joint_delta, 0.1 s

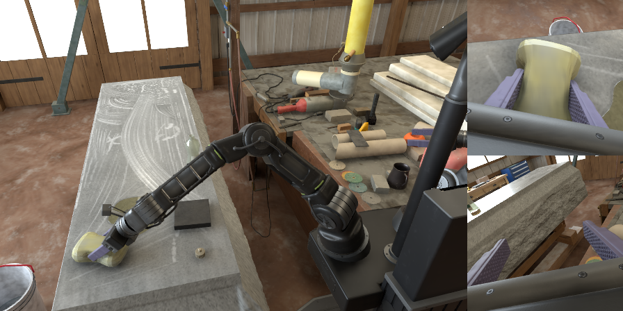R joints -4 -30 -56 138 43 65 61, 351 -283 362, 68 70 -24, 70 -71 -10, 110. L joints 38 31 -69 85 85 39 104, 165 888 263, 28 66 -69, 92 -40 -1, 62. Torso joints 533. Camera -607 652 1052, 81 -18 -56, -23 -97 -1

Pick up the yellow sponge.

R500499501500500500501500 L503502502499501501500498
